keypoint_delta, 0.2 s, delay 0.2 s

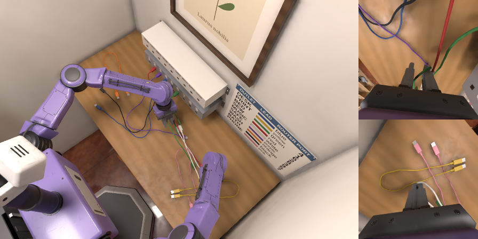R 139 1132 205, 0 99 -15, -100 0 -2, 4. L -39 1120 479, 11 96 -24, 90 1 44, 24. Base. Camera 1220, 1 91 40, 100 -1 0

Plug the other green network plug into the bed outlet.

R488483496504498487513498481 L500500500500500500500500500 B500500500
